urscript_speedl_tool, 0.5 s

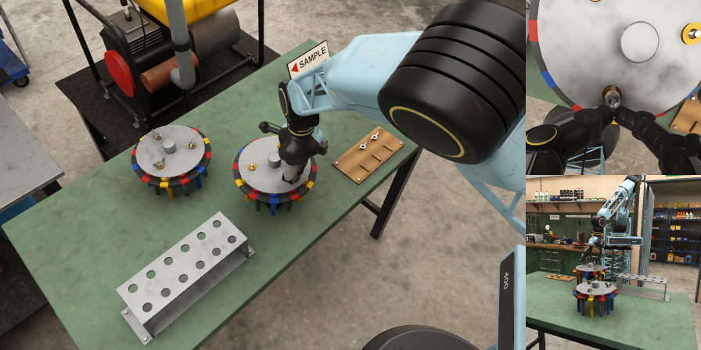R 88 850 638, 3 100 7, 47 -8 88, 0, tips 0 -12 176, 30 97 176, 0 10 178, -30 96 176. Base. Camera 1036, 0 80 59, 100 0 0

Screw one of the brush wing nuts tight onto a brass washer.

speedl(in_tool([0.003, -0.011, -0.001, 0.00, -0.06, 0.72]), a=5)
rq_move(255)
set_thumb([0.000, 0.000, 0.000])
set_index([0.000, 0.000, 0.000])
set_middle([0.000, 0.000, 0.000])
set_ring([0.000, 0.000, 0.000])
set_base([0.000, 0.000, 0.000])
